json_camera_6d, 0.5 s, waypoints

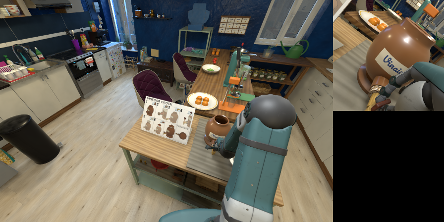R 324 248 851, -4 67 74, 46 -65 61, 0, tips 13 43 122, 27 52 124, 6 45 63. Base. Camera 1724, 0 -76 -65
{"arm": {"position": [0.324, 0.248, 0.851], "rotation": [-0.889, -0.363, 0.280, 0.457, -0.650, 0.607], "gripper": 0.000, "thumb": [0.013, 0.043, 0.122], "index": [0.027, 0.052, 0.124], "middle": [0.006, 0.045, 0.063]}, "base": [0.000, 0.000, 0.000]}

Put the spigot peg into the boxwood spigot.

{"arm": {"position": [0.323, 0.252, 0.854], "rotation": [-0.889, -0.364, 0.277, 0.456, -0.651, 0.608], "gripper": 0.000, "thumb": [0.017, 0.057, 0.116], "index": [0.020, 0.038, 0.118], "middle": [0.006, 0.045, 0.063]}, "base": [0.000, 0.000, 0.001]}
